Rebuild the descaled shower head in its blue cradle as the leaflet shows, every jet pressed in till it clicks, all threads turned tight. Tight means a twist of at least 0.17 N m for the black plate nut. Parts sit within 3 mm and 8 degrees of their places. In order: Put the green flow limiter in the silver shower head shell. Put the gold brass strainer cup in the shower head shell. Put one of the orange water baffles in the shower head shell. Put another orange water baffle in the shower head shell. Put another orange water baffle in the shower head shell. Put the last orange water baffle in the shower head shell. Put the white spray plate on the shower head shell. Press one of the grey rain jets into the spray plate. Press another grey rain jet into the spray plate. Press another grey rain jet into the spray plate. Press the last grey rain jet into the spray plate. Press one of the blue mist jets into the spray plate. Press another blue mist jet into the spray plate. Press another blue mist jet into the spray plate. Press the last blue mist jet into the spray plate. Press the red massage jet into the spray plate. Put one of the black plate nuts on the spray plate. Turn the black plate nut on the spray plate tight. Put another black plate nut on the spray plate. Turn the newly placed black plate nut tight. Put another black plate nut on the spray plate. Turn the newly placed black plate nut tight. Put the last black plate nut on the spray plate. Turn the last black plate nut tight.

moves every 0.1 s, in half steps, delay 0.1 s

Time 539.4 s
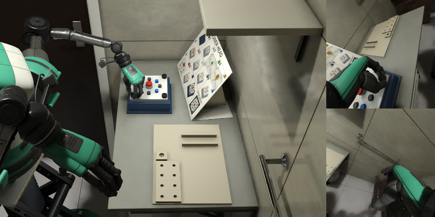C543 R462654361500600501598500482096t515488623i521606624m504606625r487607622l472604602e397673334 L467767554499600500439499579017t517470624i524440626m506437625r490460561l479460555e376701573

L502498501500598500500t499486496i499506498m500507497l500500498
L502498501500598500500t499485495i499507497m500508497r500499497l500499498
L502498501499598502500l500499498
L502498501499598502500t498485496
L501498498500598500500r500499499l500499499
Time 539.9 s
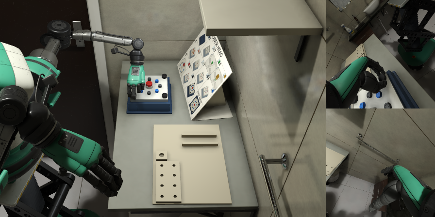C543 R462654361500600500598500482096t515488623i521606624m504606625r487607622l472604602e397673334 L467767554500600500524500597016t517470624i524440625m506438625r490459557l478459552e398705573

L501498498502598501500
L501498498502598501500
L503498499502596501500r499499499
L501498498502582501500
L501498498503562499500
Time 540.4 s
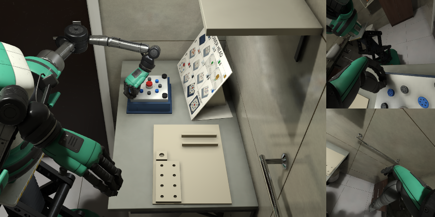C543 R462654361500600500598500482096t515488623i521606624m504606625r487607622l472604602e397673334 L467767554500600499590500543016t516470625i524440625m506438626r490458556l478458551e412708569

L501498498501534498500
hold
hold
hold
Lt498489497i499505499m500506498r500499500
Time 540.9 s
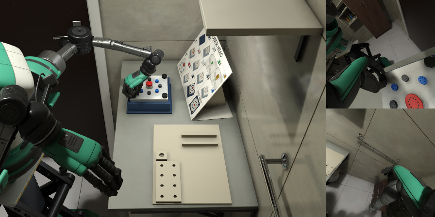C543 R462654361500600500598500482096t515488623i521606624m504606625r487607622l472604602e397673334 L467767554500600499597500523016t516470625i524440625m506438626r490458556l478458551e413708569

L501498498503494499500t499496499i500502499m500502499
L501498498503476499500t500501500i500499500m500499500r500501500
L499496497503454499500t500501500m500499500r500501500
L499496497501426498500t500502500i499499500m500499500
L500498500501406498500t500502500i500498500m500498500
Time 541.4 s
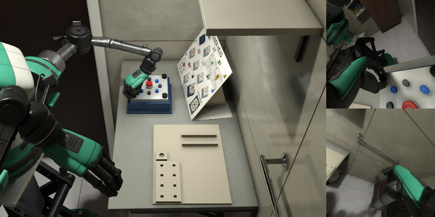C543 R462654361500600501598500482096t515488623i521606624m504606625r487607622l472604602e397673334 L467767554500600500585500553021t516473625i525438626m506436626r490458556l478458551e410707570

L500500500501398498500t500505500i500494500m500494500r500500501l500501501
L498500499500396500500t500506499i499491499m500494499r500502503l500501504e433490518
L497500501500396500500t499503500i499493500r500501506l500501503
L497500501501396498500i499497500r500501504l501501505e412492511
L497498501501396498500t499499500r500500503l501501504
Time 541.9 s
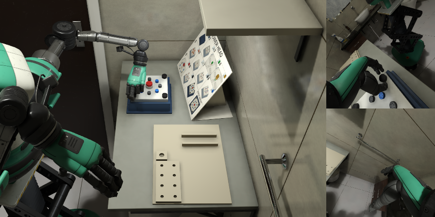C543 R462654361500600501598500482096t515488623i521606624m504606625r487607622l472604602e397673334 L467767554499600501506499600034t516478625i524429625m506429625r490460561l478460555e392704573

L498500499501396498500r500500502l501501504
L497502501501398498500r500500502
L498500499501398498500r500500502
L498500499501402498500r500500502l500500501e429470484
L500500500503408499500r500500502
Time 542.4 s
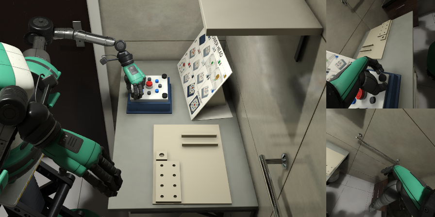C543 R462654361500600500598500482096t515488623i521606624m504606625r487607622l472604602e397673334 L467767553499600500423499564033t515477624i523429625m506429625r490460564l479461559e370698571

L500500500503420499500
L498498499501436498500
L499498497499460497500
L501500498501482498500
L500500500
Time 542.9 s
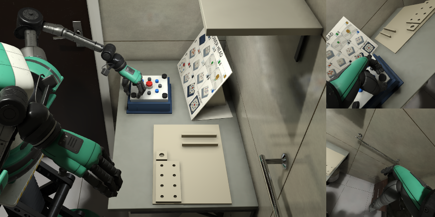C543 R462655361500600501598500482096t515488623i521606624m504606625r487607622l472604602e397673334 L467767553500600500402500521033t515477624i523429625m506429625r490460566l478461560e366687568

L499500502500500500500
hold
hold
L500500500500502500500t500499500i500501500m500501500
Lt500495500i500505500m500504500
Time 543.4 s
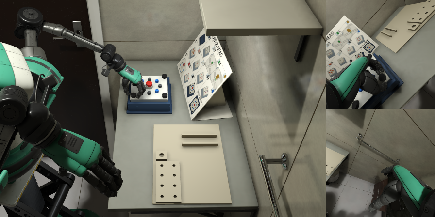C543 R462654361500600501598500482096t515488623i521606624m504606625r487607622l472604602e397673334 L467767553500600500402500521032t515477624i523429625m506429625r490460566l478461560e366687568

L500500500500502500500
L500500500500502500500t500495500i500505500m500505500
L500500500500504500500t500496500i500505500m500505500
Lt500496500i500505500m500505500
L500500500500502500500t500501500i500505500m500505500
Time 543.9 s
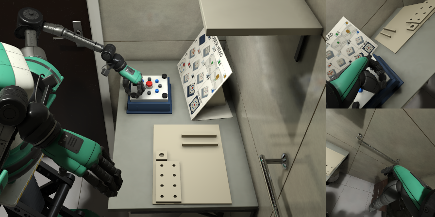C543 R462654361500600501598500482096t515488623i521606624m504606625r487607622l472604602e397673334 L467767554500600500403500524020t515471625i524436626m506436625r490460566l478461560e366688568

L498500499500506500500t500496499i500502499m500501499
L498500499500524500500t501490497i499503498m500503498r500499498l500500498
L497500501499546502500t501484495i499505497m500505497r500500497l501500497
L500500500499570502500t501486496i499506498r500500497
L501500498498588499500i499507498r500500497l501499497
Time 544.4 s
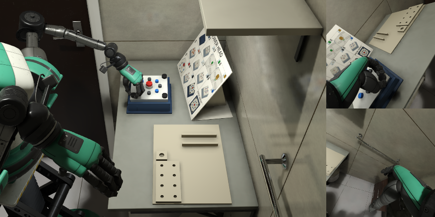C543 R462654361500600501598500482096t515488623i521606624m504606625r487607622l472604602e397673334 L467767554499600500415499552017t516469624i524437625m506437625r490460563l479461557e368695570

L501498498498598499500m500506498r500500497
L501498498500602500500r500500497l500500498
L501498498500604500500t500487496i499506499r500500497l500500498
L501498498499604502500
L501498498499602502500r500499497l500499498
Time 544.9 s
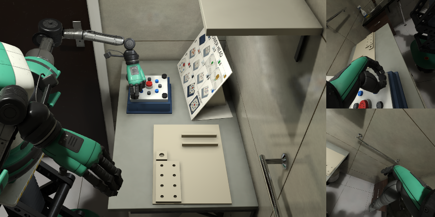C543 R462654361500600500598500482096t515488623i521606624m504606625r487607622l472604602e397673334 L467767554500600500491500600017t516470624i524438625m506437625r490460559l479460554e388703574

L501498498500602500500
L501498498502604501500
L501498498502604501500r500499499l500499499
L501498498502602501500
L501498498502600501500
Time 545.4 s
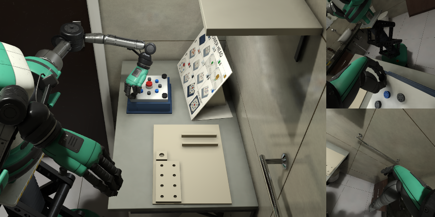C543 R462654361500600500598500482096t515488623i521606624m504606625r487607622l472604602e397673334 L467767554500600500575500566017t517470624i524438625m506438625r490458557l478459552e407707571

L501498498502586501500t498486496r499499499
L501498498502564501500
L501498498502536501500
L501498498503514499500
hold
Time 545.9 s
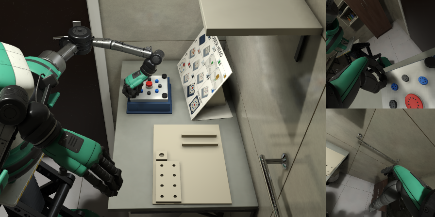C543 R462654361500600500598500482096t515488623i521606624m504606625r487607622l472604602e397673334 L467767554499600500597501523017t517469624i524437625m506437625r490458556l478458551e413708569

L499498497501500498500
Lt498490497i499505498m500504498
Lt499496499i500502499m500501499
L498500499503494499500t500501500i500499500m500499500
L498498499503478499500t500501500i500499500m500499500
L500496500501456498500t500501500i500498500m500498500
L500498500501430498500t500501500i500498500m500497500
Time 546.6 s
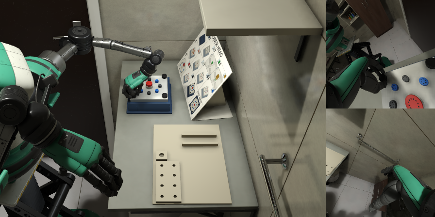C543 R462654361500600501598500482096t515488623i521606624m504606625r487607622l472604602e397673334 L467767554500600500594500533021t517472624i524436625m506436625r490458556l478458551e412708569

L499500502503412499500t499504500i500494500m500495500r500500501l500500501
L497500501503404499500t499506499m500495500r500500503
Re500500500 L497500501501400498500t499504500r500501503l501503503e434490516
L497500501501400498500t499502500r500502507l500501503
L499500502501400498500l501503504
